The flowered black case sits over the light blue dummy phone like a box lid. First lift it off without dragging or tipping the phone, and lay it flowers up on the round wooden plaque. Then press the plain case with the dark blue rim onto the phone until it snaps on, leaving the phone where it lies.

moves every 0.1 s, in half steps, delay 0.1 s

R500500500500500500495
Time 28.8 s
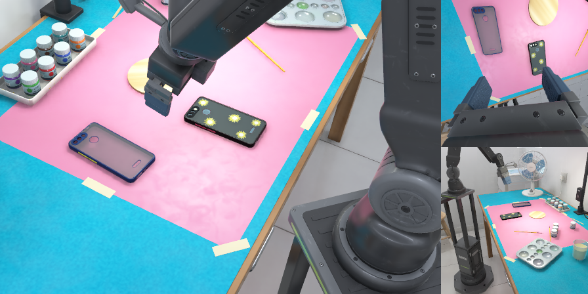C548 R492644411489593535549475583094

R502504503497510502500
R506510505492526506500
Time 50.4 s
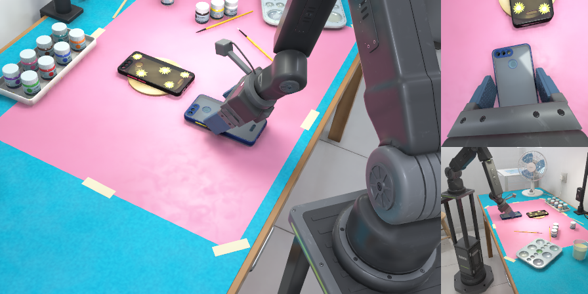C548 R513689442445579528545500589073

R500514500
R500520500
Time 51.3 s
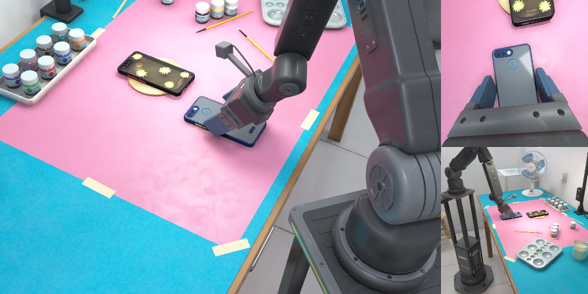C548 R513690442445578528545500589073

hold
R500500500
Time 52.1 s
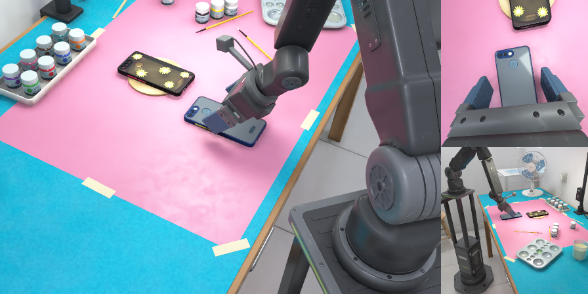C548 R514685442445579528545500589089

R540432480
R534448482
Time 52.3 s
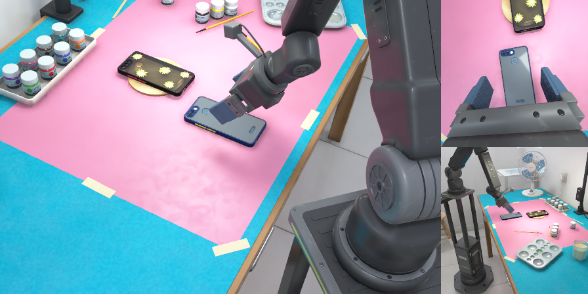C548 R517676440445579528545500589089

R520472490
hold
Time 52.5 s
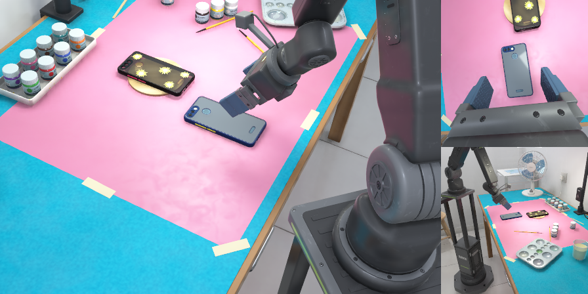C548 R521670438445579528545500589089

R500500500
hold
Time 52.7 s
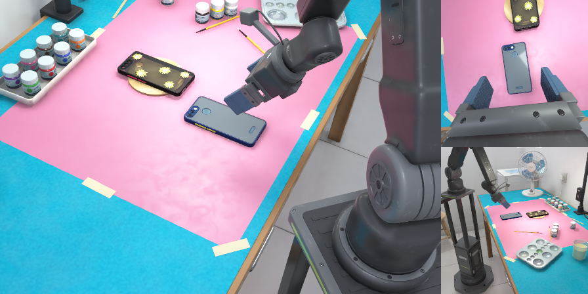C548 R522669438445579528545500589089

hold
hold
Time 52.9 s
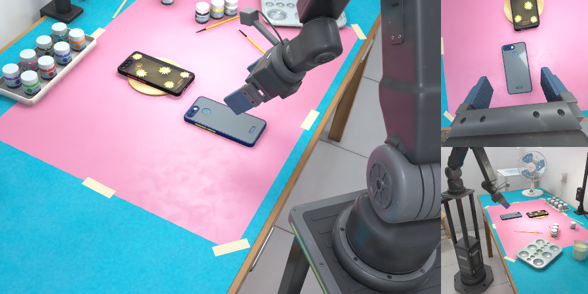C548 R522669438445579528545500589089

hold
hold
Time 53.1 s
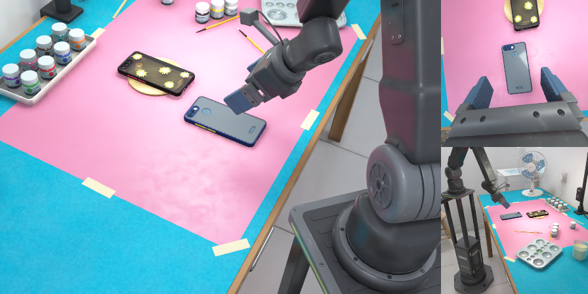C548 R522669438445579528545500589089

hold
hold
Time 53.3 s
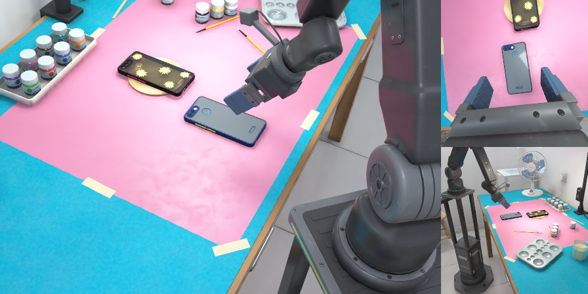C548 R522669438445579528545500589089

done
